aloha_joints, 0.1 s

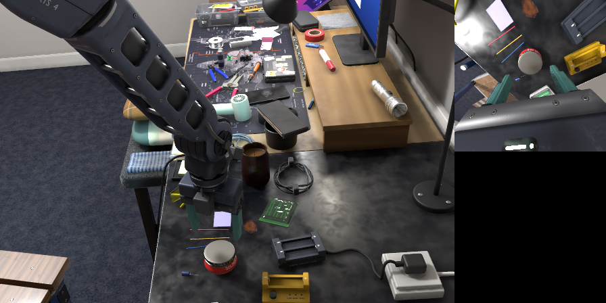R joints -37 37 15 114 -18 31 -16, 573 404 98, 0 0 -100, 99 -17 0, 79. Camera 797 -270 800, -21 78 -59, 98 20 -9
[-0.639, 0.654, 0.261, 1.985, -0.317, 0.537, -0.276, 0.71]

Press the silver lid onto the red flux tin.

[-0.627, 0.625, 0.277, 1.984, -0.304, 0.570, -0.286, 0.71]
